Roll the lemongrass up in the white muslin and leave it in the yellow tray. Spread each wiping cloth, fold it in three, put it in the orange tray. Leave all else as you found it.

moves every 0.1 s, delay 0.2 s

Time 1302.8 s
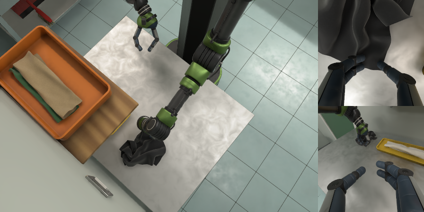C573 R483780405490554417401500512024t500479645i512520646m488520647e517730524 L486822317504600497421506561027t500523645i512478647m488478646e547739374

Lt500496501i500505500m500504501
L502501500
L503501499t500496500i500506500m500504500
L504502499t500494500i500506500m500506500
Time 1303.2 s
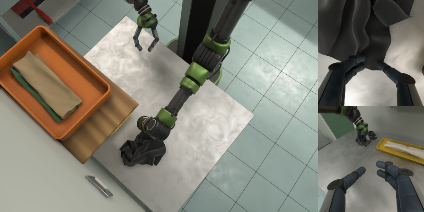C573 R483780405490554417401500512024t500479645i512520646m488520647e517730524 L486822317504600497421505561023t500521646i512481647m488481647e547739374

L504502499t500494500i500506500m500506500
Li500506500m500505500
L503501499t500495500i500506500m500506500
L503501499t500495500i500506500m500506500
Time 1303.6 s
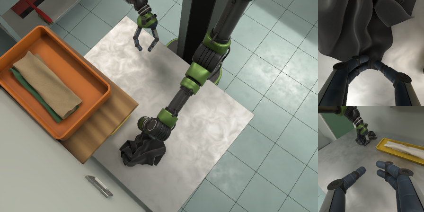C573 R483780405490554417401500512024t500479645i512520646m488520647e517730524 L487822317504600497421505561010t500515646i512488647m488487647e547739374

L503501499t500495500i500506500m500506500
L503501499t500495500i500506500m500506500
L503501500t500495500i500506500m500506500
L503501500t500494499i500507499m500506499
